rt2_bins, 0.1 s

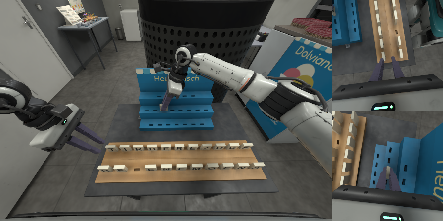R 533 13 957, -1 31 -95, 100 2 0, 11. L 328 254 958, 0 -31 -95, -100 -1 0, 28. Base. Head 0 48. Camera 149 0 1355, 67 0 -74, 0 -100 0

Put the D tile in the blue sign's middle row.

0 128 128 128 128 128 128 200 128 128 128 128 128 128 199 128 128 128 128 128
